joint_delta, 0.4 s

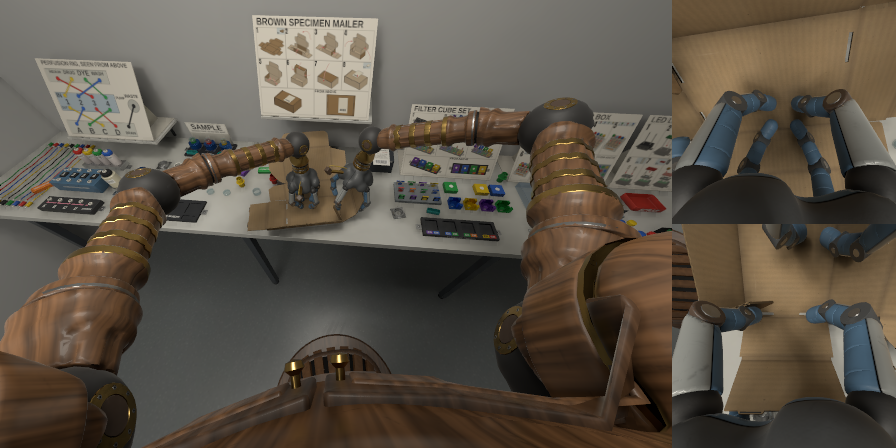R joints 40 91 -114 96 98 -55 97, 693 -135 59, 0 25 -97, 70 -69 -18, 90, tips 0 -54 179, 54 0 179, 0 56 179, -55 0 179. L joints 21 75 -97 77 78 -81 6, 738 30 21, -2 0 -100, -61 79 2, 36, tips 0 28 178, 28 -1 179, 0 -28 179, -28 0 179. Torso joints 379. Base. Head -8 56. Camera 105 -10 762, 56 -8 -83, -14 -99 0

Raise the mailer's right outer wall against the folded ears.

R529495550518555515464489t500506498i491500498m500490497r509500498 L491490496476510498482514t500500500i500501500m510487505r476494508 T497 B500500500
